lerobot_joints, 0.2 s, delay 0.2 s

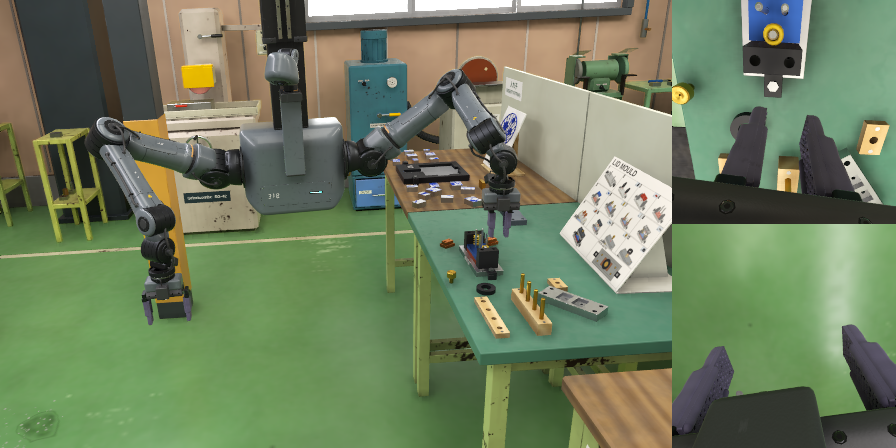R joints -36 127 8 124 -46 7 142, 363 -393 782, 0 0 -100, 0 -100 0, 94. L joints -12 131 -4 101 -63 36 101, 402 540 962, -1 0 -100, 21 98 0, 30. Torso joints 268. Base. Camera 1799 -88 1574, -93 11 -36, 14 99 -4
{"right_j1.pos": -36.3, "right_j2.pos": 126.7, "right_j3.pos": 7.7, "right_j4.pos": 124.4, "right_j5.pos": -46.5, "right_j6.pos": 6.6, "right_j7.pos": 141.7, "right_grip.pos": 100, "left_j1.pos": -11.7, "left_j2.pos": 131.0, "left_j3.pos": -4.0, "left_j4.pos": 101.1, "left_j5.pos": -63.2, "left_j6.pos": 35.7, "left_j7.pos": 100.7, "left_grip.pos": 32, "t1.pos": 268.5, "forward.pos": 0.0, "left.pos": 0.0, "turn_left.pos": 0.0}

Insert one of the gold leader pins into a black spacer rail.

{"right_j1.pos": -36.2, "right_j2.pos": 126.7, "right_j3.pos": 7.7, "right_j4.pos": 124.4, "right_j5.pos": -46.4, "right_j6.pos": 6.6, "right_j7.pos": 141.6, "right_grip.pos": 100, "left_j1.pos": -33.0, "left_j2.pos": 137.4, "left_j3.pos": 7.4, "left_j4.pos": 82.4, "left_j5.pos": -58.8, "left_j6.pos": 42.3, "left_j7.pos": 95.9, "left_grip.pos": 32, "t1.pos": 268.4, "forward.pos": 0.1, "left.pos": 0.0, "turn_left.pos": 0.0}
